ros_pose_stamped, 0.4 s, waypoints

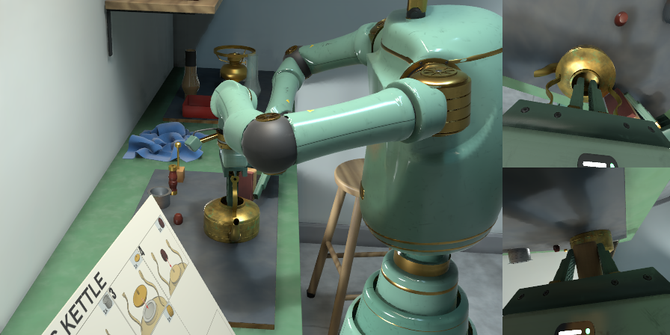R 411 2 62, 29 81 -52, -94 34 0, 40. L 438 98 87, -1 0 -100, 18 -98 0, 10. Base. Camera 360 1313 681, 3 -92 -39, -100 -5 4
right_pose: {position: {x: 0.4113, y: 0.0018, z: 0.0617}, orientation: {x: -0.501, y: 0.713, z: 0.284, w: 0.400}}
right_gripper: {position: 0.0403}
left_pose: {position: {x: 0.4380, y: 0.0982, z: 0.0871}, orientation: {x: -0.996, y: -0.089, z: 0.004, w: 0.002}}
left_gripper: {position: 0.0102}
base: {forward: 0.0000, left: 0.0000, turn_left: 0.000}

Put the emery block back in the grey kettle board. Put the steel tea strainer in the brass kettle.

right_pose: {position: {x: 0.4064, y: -0.0187, z: 0.0628}, orientation: {x: -0.279, y: 0.845, z: 0.355, w: 0.286}}
right_gripper: {position: 0.0303}
left_pose: {position: {x: 0.4382, y: 0.0974, z: 0.1077}, orientation: {x: -0.996, y: -0.089, z: 0.003, w: 0.002}}
base: {forward: 0.0001, left: -0.0001, turn_left: 0.000}
